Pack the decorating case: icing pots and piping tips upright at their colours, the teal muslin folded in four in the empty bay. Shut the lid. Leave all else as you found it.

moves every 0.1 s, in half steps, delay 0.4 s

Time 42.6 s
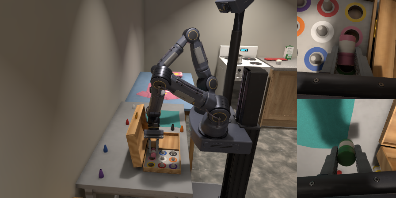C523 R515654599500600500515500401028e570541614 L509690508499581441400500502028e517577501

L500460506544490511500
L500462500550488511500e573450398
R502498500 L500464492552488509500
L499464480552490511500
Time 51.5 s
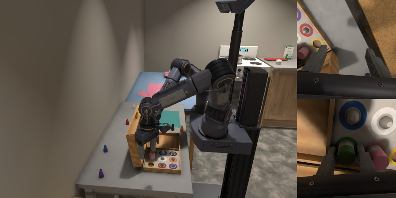C523 R508690514500600500515500401037e547578555 L500654457500600499435500424070e568557452

R502420500500502500500
R502402502
R502382502500504500500
R502372502500504500500
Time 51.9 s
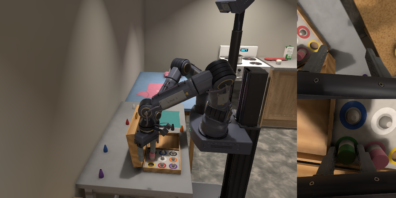C523 R508688514500600500515500401037e548576556 L499654455500600500435500424070e568558451

R502368504500504500500
R498368512500504500507
R493374534500506500500
R488388560500506500500
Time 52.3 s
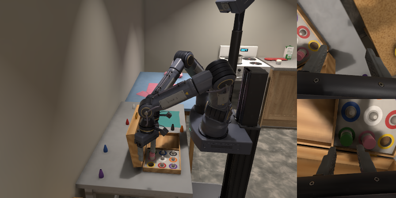C523 R508668514500600500513500401037e553566561 L499654455500600500435500424070e568558451

R480424593500506500500e518462560
R475458617500506500500e512466566
R473494625
R471512631502504500500
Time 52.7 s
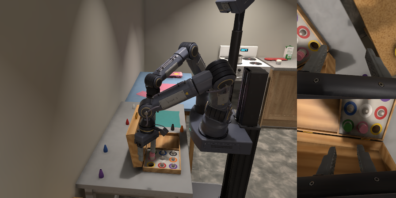C523 R507641517500600500510500400037e559555569 L499654455500600500435500424070e568558451

R471522631502504500500
R471524629500504500500
R473524629500504500500
R473524627500504500500
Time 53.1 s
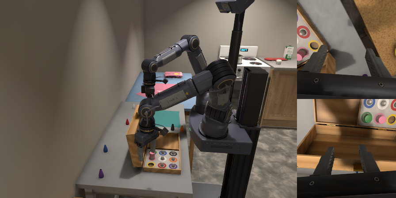C523 R502631539500600499506500400044e562548583 L499654455500600500435500424070e568558451

R471524629500504500500
R471524629500504500500
R473524629502504500500
R471522627502504502500
